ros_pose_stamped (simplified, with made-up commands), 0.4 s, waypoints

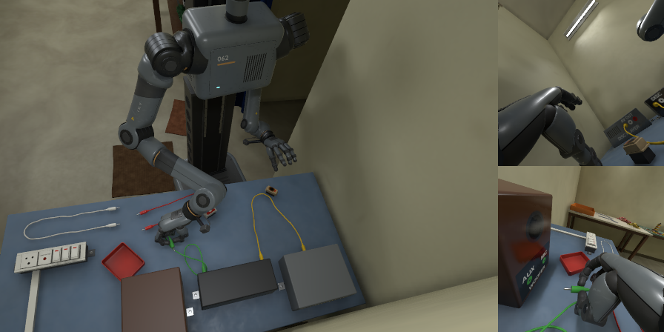R 473 -358 86, 32 -18 -93, -39 -92 4, 0, tips 16 36 107, 25 56 109, 6 45 63, -14 43 56. L 336 133 98, 94 0 -35, -35 1 -94, 96, tips 17 13 122, 29 -106 123, 6 -107 125, -18 -107 121. Base. Camera 791 -381 1049, -44 34 -83, 41 90 15
right_pose: {position: {x: 0.4729, y: -0.3578, z: 0.0857}, orientation: {x: 0.964, y: -0.190, z: 0.177, w: 0.057}}
right_gripper: {position: 0.0000}
right_thumb: {thumb_x: 0.0160, thumb_y: 0.0358, thumb_z: 0.1070}
right_index: {index_x: 0.0248, index_y: 0.0565, index_z: 0.1086}
right_middle: {middle_x: 0.0056, middle_y: 0.0450, middle_z: 0.0627}
right_ring: {ring_x: -0.0136, ring_y: 0.0431, ring_z: 0.0560}
left_pose: {position: {x: 0.3360, y: 0.1328, z: 0.0985}, orientation: {x: -0.579, y: 0.582, z: -0.402, w: 0.405}}
left_gripper: {position: 0.0960}
left_thumb: {thumb_x: 0.0169, thumb_y: 0.0127, thumb_z: 0.1220}
left_index: {index_x: 0.0291, index_y: -0.1060, index_z: 0.1235}
left_middle: {middle_x: 0.0056, middle_y: -0.1070, middle_z: 0.1246}
left_ring: {ring_x: -0.0180, ring_y: -0.1070, ring_z: 0.1210}
base: {forward: 0.0000, left: 0.0000, turn_left: 0.000}

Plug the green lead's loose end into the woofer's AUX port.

right_pose: {position: {x: 0.4816, y: -0.3753, z: 0.0494}, orientation: {x: 0.943, y: -0.275, z: 0.170, w: 0.080}}
right_thumb: {thumb_x: 0.0180, thumb_y: 0.0408, thumb_z: 0.1050}
right_index: {index_x: 0.0248, index_y: 0.0511, index_z: 0.1055}
right_middle: {middle_x: 0.0056, middle_y: 0.0450, middle_z: 0.0637}
right_ring: {ring_x: -0.0135, ring_y: 0.0431, ring_z: 0.0560}
left_pose: {position: {x: 0.3361, y: 0.1330, z: 0.0983}, orientation: {x: -0.579, y: 0.582, z: -0.402, w: 0.405}}
left_index: {index_x: 0.0291, index_y: -0.1059, index_z: 0.1235}
left_middle: {middle_x: 0.0056, middle_y: -0.1069, middle_z: 0.1246}
base: {forward: 0.0001, left: 0.0000, turn_left: 0.000}
